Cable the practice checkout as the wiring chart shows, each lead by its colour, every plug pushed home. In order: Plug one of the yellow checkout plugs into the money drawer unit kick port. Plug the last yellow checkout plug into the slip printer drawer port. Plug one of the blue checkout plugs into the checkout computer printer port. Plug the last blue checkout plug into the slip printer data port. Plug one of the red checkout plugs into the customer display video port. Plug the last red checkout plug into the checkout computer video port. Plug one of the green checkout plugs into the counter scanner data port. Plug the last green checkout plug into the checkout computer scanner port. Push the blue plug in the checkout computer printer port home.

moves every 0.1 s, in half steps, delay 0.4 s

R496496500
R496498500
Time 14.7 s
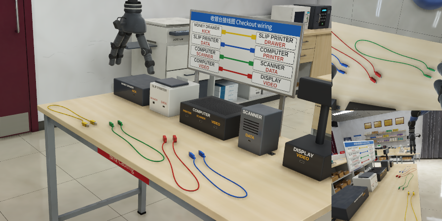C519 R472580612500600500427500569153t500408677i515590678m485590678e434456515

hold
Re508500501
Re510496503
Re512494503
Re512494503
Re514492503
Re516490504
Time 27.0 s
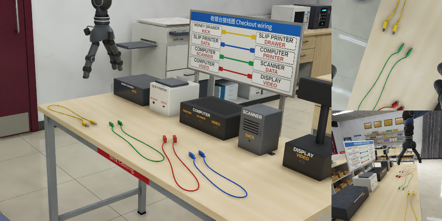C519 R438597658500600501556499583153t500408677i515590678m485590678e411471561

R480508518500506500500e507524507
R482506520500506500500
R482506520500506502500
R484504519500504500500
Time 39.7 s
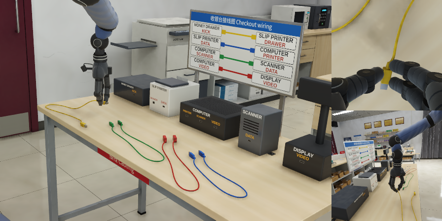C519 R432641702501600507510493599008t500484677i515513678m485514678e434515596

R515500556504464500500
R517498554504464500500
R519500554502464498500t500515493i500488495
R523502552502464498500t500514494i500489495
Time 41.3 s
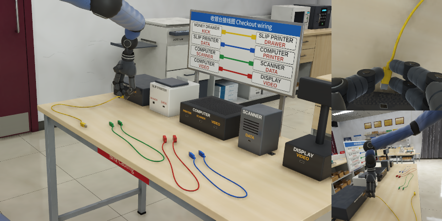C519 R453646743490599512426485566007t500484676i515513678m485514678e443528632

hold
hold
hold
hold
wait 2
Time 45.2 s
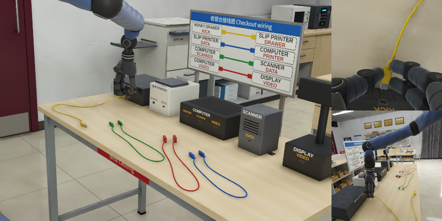C519 R454646746494599511427488567007t500484676i515513678m485514678e444528635

R503496506
R503496506
R504498504
R504496504
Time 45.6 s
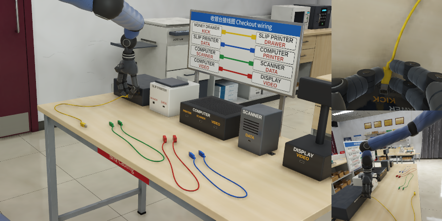C519 R457646750500599510427493568008t500484676i515513678m485515678e444529638

R502496504
Rt500516493i500488495m500486494
Rt500518492i500486494m500485494
Rt500519491i500485493m500483493
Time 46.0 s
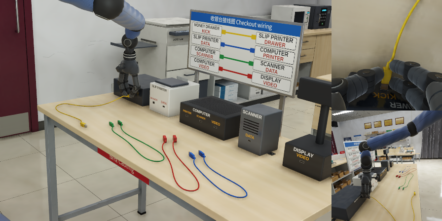C519 R459646751500599511427493568008t500484676i515513678m485515678e444529640

hold
Ri500485494
R502494502
R504494504
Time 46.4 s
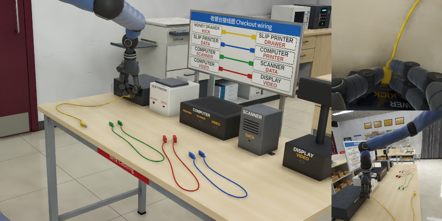C519 R459647751500599510427493568007t500485676i515513678m485515678e444530640

R504496504
R504496504
R505494507
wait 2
R502496502500502498500
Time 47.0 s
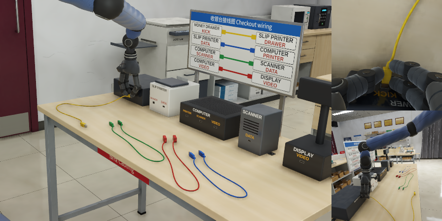C519 R459647752499599510427493568007t500485676i515513678m485515678e444530641

hold
hold
R500496500t500517492i500487495m500485494
R498496500t500509496i500494497m500492496
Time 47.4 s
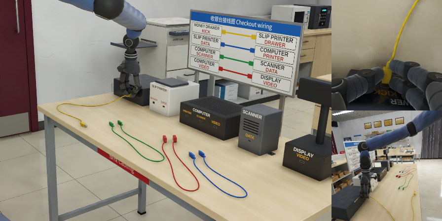C519 R460646752499599510427493568007t500485676i515513678m485515678e444530641

Rt500499499i500503500m500501499
Rt500494500i500507500m500505499
Rt500494500i500508501m500505500
Rt500495501i500507501m500505500
Rt500498500m500502500
Ri500501500
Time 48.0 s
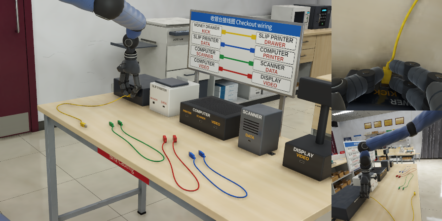C519 R460647752500599510427493568009t500484676i515513678m485515678e444530641

Rt500501500i500499500
R492498497496500498500
R488500495494502495500
R486502497493504493500
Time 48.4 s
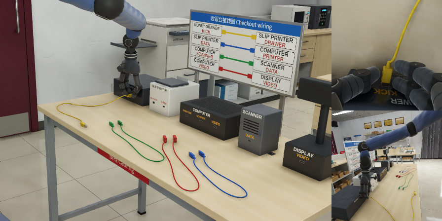C519 R460646752500599510427493568021t500478677i515521678m485521678e444530641

R486504495493504493500
hold
hold
hold
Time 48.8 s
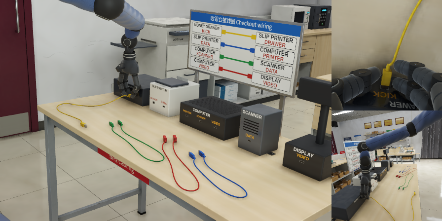C519 R459647751502600508428496569020t500479677i515520678m485520678e444530642

Rt500501500i500499500
Rt500505500i500495500m500496500
hold
Rt500505500i500494500m500496500
Rt500500499i500494500m500496501
Rt500499499i500494499m500496500
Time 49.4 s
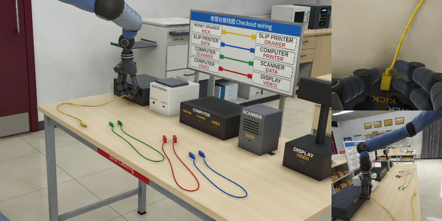C519 R458648751505600505429500570019t500479677i515520678m485520678e444530643

Ri500493499m500495500
Rt500501500i500493499m500499500
Rt500501500
Rt500501500i500493500
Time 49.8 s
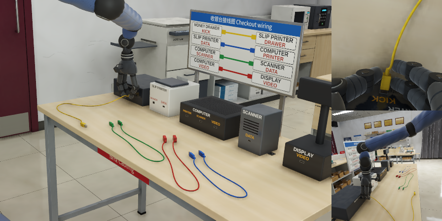C519 R458648751505600505429500570012t500482677i515516679m485516678e444530643

Ri500493499
Ri500492499
Rt500507498i500494497m500495498
Rt500514495i500489495m500489496
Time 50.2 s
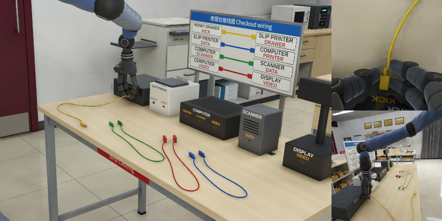C519 R458648751505600505429500570011t500480677i515511679m485515679e444530644

Rt500521491i500485492m500484494
Rt500522490i500484492m500484493
Rt500521491
hold
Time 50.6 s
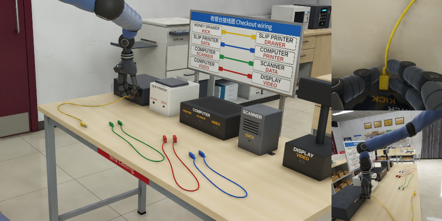C519 R458648751505600505429500570010t500479677i515508679m485514678e444530643

hold
hold
R500496502
R504496504
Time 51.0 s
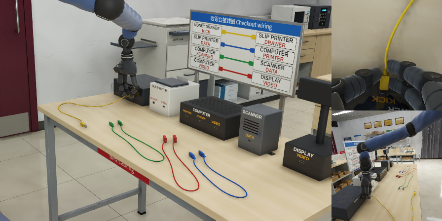C519 R458648751505600505429500570006t500481677i515507678m485513678e444530643

R505496507
R507496509
R509496511
R511496511
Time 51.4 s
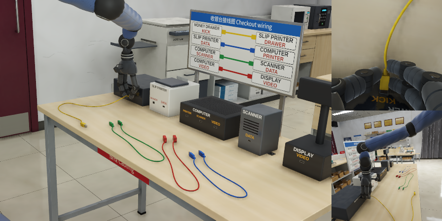C519 R458648751504600505429500570006t500481677i515507678m485513678e444530644

R513496513
R515496515500500498500
hold
hold
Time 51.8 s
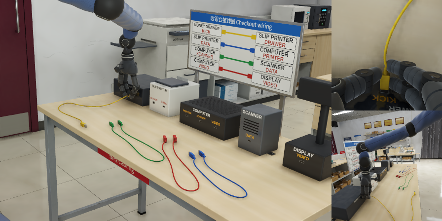C519 R458648751504600505429500570006t500482676i515507678m485513678e444531645

R509496511
R503496508
R499496506
R497498506
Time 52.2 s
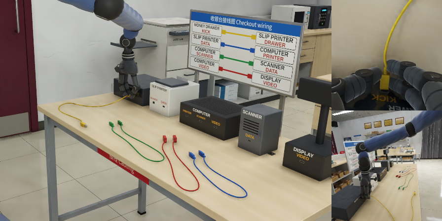C519 R458648751504600504428500570006t500482676i515507678m485513678e444531646

hold
R501498508
R505498511
R509496513
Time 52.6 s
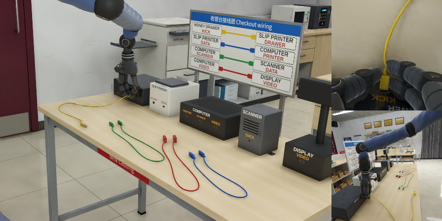C519 R458648751504600504429500570006t500481677i515507678m485513678e444531645

R511496515
R512496517
hold
hold
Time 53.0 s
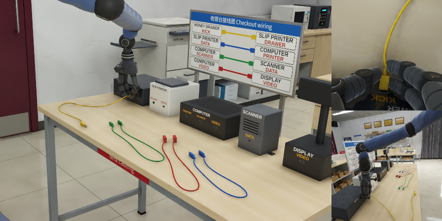C519 R458648752504600504429500570006t500481677i515507678m485512677e444531645

R509496513
R505496511
R501496508
R499496506
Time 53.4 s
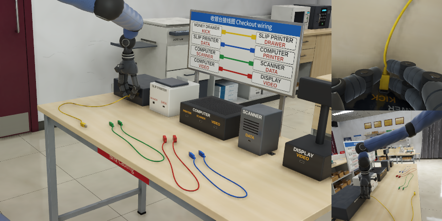C519 R458648752504600504429500570006t500481677i515507678m485512677e444531646

R498496504
R496498502
hold
R496498504
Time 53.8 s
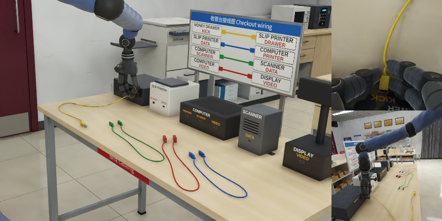C519 R458648752504600504429500570006t500481677i515507678m485512677e444531646

hold
hold
R494498501
R494498499
R492500499
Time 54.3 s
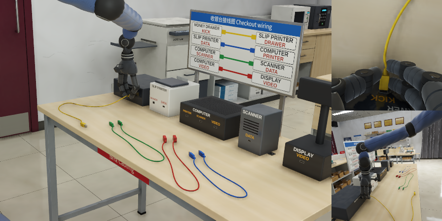C519 R458648752505600504429500570006t500481677i515507678m485512677e444531645

R490500497
hold
hold
hold
hold
